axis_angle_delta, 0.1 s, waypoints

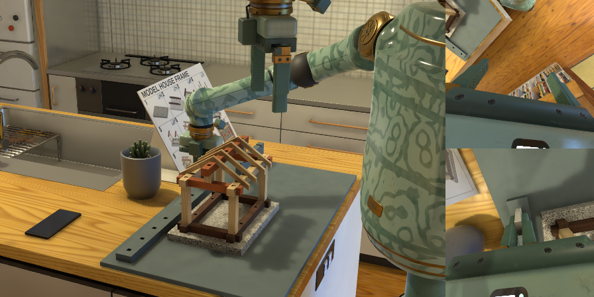R 380 -570 60, 1 0 -100, -81 58 -1, 9. L 399 116 482, 0 0 -100, 0 100 0, 110. Base. Camera 662 1005 732, -20 -92 -34, -98 21 1

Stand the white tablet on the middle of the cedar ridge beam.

right position: -0.1 0.0 3.7; rotation: -0.26 0.65 0.71 0.6; gripper: 0.0
left position: 0.0 0.0 0.0
base: 0.0 0.0 0.0
